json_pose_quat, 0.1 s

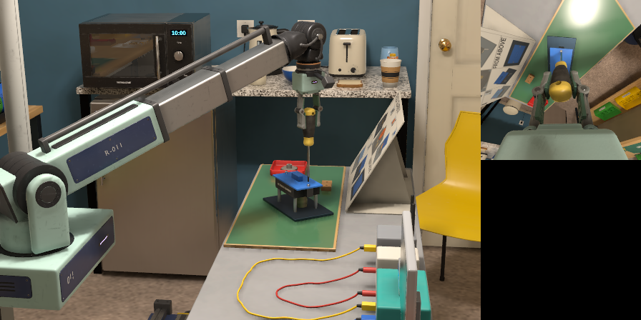R 577 578 273, 1 0 -100, -77 -64 0, 32. Base. Camera 763 -1479 779, -17 94 -28, 98 17 -2
{"arm": {"position": [0.577, 0.578, 0.273], "rotation": [0.000, -0.907, 0.422, -0.004], "gripper": 0.032}, "base": [0.000, 0.000, 0.000]}

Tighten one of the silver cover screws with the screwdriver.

{"arm": {"position": [0.576, 0.577, 0.269], "rotation": [0.006, -0.994, 0.113, -0.005], "gripper": 0.000}}
